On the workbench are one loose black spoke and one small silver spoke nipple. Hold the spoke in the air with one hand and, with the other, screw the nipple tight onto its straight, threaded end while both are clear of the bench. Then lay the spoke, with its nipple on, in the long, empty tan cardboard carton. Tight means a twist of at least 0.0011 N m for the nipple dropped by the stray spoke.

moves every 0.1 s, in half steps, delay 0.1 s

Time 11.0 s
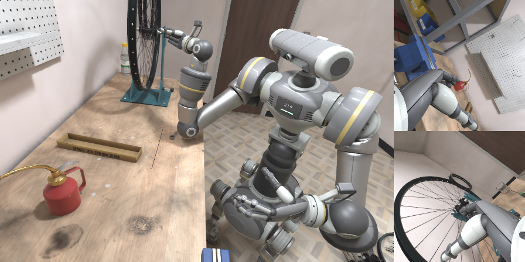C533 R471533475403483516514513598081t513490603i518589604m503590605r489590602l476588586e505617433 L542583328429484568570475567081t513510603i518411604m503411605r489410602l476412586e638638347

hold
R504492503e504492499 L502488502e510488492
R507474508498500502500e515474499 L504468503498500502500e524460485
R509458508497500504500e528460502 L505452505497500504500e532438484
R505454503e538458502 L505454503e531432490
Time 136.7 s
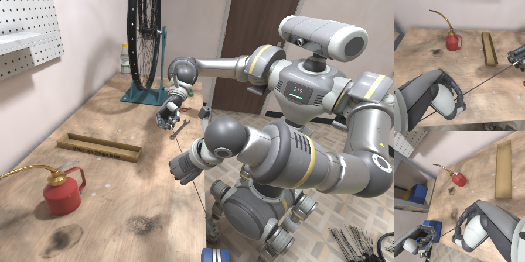C533 R492583378537525411430571491000t515531590i516544592m505537558r492534551l482534546e498572498 L506593348519574564585455526000t514467590i516457591m506463557r492466551l482466547e595566328

R504498501539526404500
R504498501539526404500 Lt500498498i501502499
R502500500539526404500
R502498500539526404500
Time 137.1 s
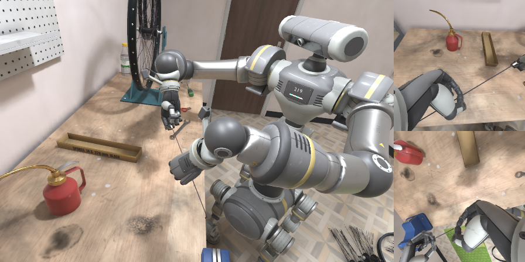C533 R493583378537525411498596526000t515531591i516544592m505537558r492535551l482534546e494572486 L506593348519574564585455526000t514467590i516457591m506463557r492466551l482466547e595566328

R502498498539526404500
R500498498538526406500
R500498498536526405500
R500500500537526403500
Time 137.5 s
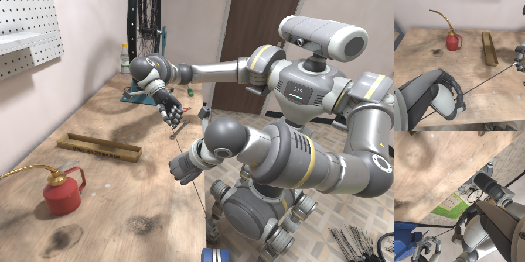C533 R493582378538526411566560545000t515531591i516544592m505537558r492535551l482534546e492575475 L506593348519574564585455526000t514467590i517457592m505463557r492466551l482466547e595566327

R500500500539526404500
R498498498538528406500
R498498498538528406500
R498500500537526403500i500498499
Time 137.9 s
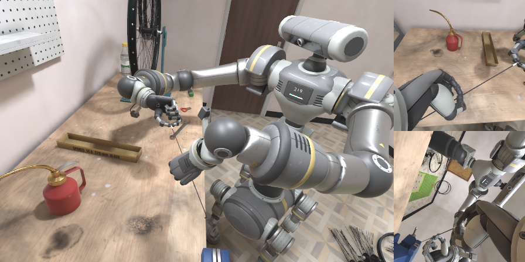C533 R492582378538526411593485535000t515531591i516544592m505537558r492535551l482534546e494581472 L506593348519574564585455526000t514467590i517457592m505463557r492466551l482466547e595566327

R498500500537528403500
R498500500538528406500e518520551
R498500500538526406500
R500500500537526403500
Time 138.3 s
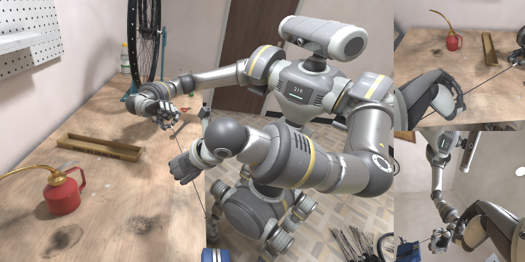C533 R492582377538526411560420502000t515531590i516544592m505537558r492535551l482534546e497587479 L506593348519574564585455526000t514467590i517457592m505463557r492466551l482466547e595566328

R500502500537528403500
R498502500538528406500
R498502500538528406500
R498502500537528403500
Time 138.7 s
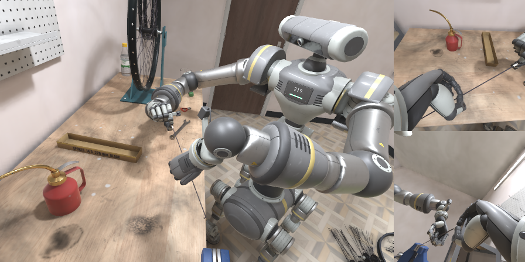C533 R492582377539526411489406468000t515531590i516545592m505537558r492535551l482534546e502588493 L506593348519574564585455526000t514467590i517457592m505463557r492466551l482466547e595566328

R498502500537528403500
R498504500537526410500
R500504502524516444500
R500502502508506479500
